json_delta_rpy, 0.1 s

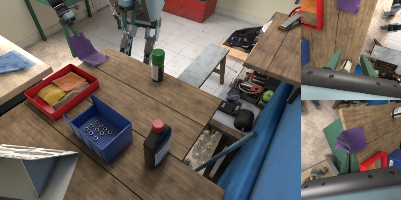R 449 -156 121, 15 53 -83, 23 80 56, 3. L 434 179 244, 20 -6 -98, -94 27 -21, 54. Base. Camera 1281 628 750, -61 -24 -75, -36 93 -1

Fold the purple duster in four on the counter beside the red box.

{"right": {"position": {"x": 1.0, "y": 4.9, "z": 1.6}, "rotation": {"roll": -2.2, "pitch": 0.5, "yaw": 0.0}, "grip": 0.00}}
